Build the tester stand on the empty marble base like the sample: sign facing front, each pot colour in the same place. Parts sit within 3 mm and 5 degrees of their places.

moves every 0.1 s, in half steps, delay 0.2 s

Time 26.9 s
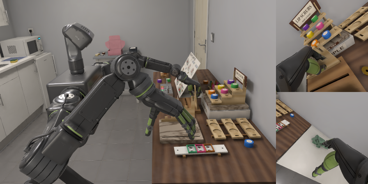C520 R516577390500600500600500492096t515488623i521606624m504606625r487607622l472604602e439575363 L586635597511599500401511508001t515464624i525449626m506447625r491460559l479461554e484572616

L494404484498484504500e496456496
L492400476498476506500t503482494m500507496r499499499l500499499e502454490
L489404468498470506500e508452484
L485410456496466508500e512452478
L483418446496464508500t504482493r500499499l500499499
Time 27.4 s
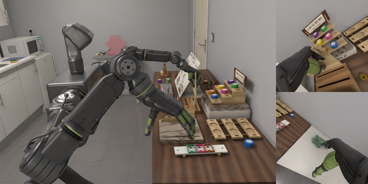C520 R516577390500600500600500492096t515488623i521606624m504606625r487607622l472604602e439575363 L585611593508600499401508493001t514464624i524450626m506446625r490459557l478459552e483561614

L479428436498464508500
L476438425498466508500
L474450419496466508500
L472462413496464508500e529456449
L470474411496464508500e529456443
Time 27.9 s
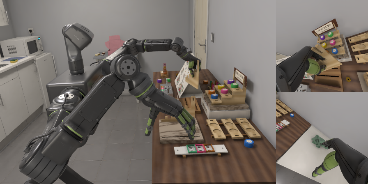C520 R516577390500600500600500492096t515488623i521606624m504606625r487607622l472604602e439575363 L579592576502600498408501461001t514464624i524450626m506446625r490458556l478458551e489549605

L468480409498464508500
L468488409498464508500
L470494407496464506500
L470504409496466506500e534482427
L470510409496466508500e532486423
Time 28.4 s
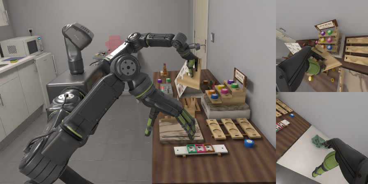C520 R516577390500600500600500492096t515488623i521606624m504606625r487607622l472604602e439575363 L571587551497600494426494433001t514464624i524450626m506446625r490458556l478458551e497540588

L468520411496464508500e532494421
L470528413496464508500e532504423
L472540421496466506500t505481494r500499500e530512427
L473554427496466506500
L477568440496464508500
